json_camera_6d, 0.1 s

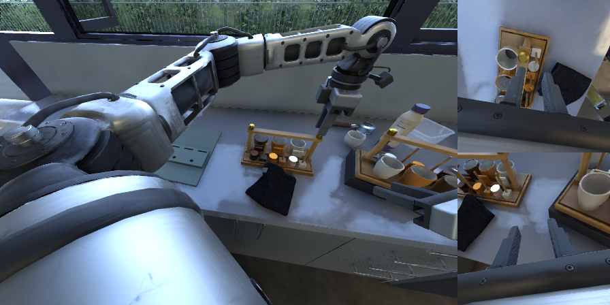R 377 87 358, -19 -16 97, 97 -16 16, 41. L 267 -72 439, 1 70 71, -24 69 -68, 26. Base. Head 48 45. Camera 438, 0 -71 -71
{"right": {"position": [0.377, 0.087, 0.358], "rotation": [-0.134, -0.974, -0.183, 0.973, -0.165, 0.162], "gripper": 0.041}, "left": {"position": [0.267, -0.072, 0.439], "rotation": [0.970, 0.168, -0.177, -0.244, 0.690, -0.681], "gripper": 0.026}, "base": [0.000, 0.000, 0.000], "head": [0.831, 0.785]}

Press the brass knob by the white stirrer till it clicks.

{"right": {"position": [0.377, 0.088, 0.358], "rotation": [-0.134, -0.974, -0.183, 0.973, -0.164, 0.162], "gripper": 0.041}, "left": {"position": [0.237, -0.063, 0.408], "rotation": [0.970, 0.167, -0.178, -0.244, 0.684, -0.687], "gripper": 0.041}, "base": [0.000, 0.000, 0.000], "head": [0.830, 0.785]}
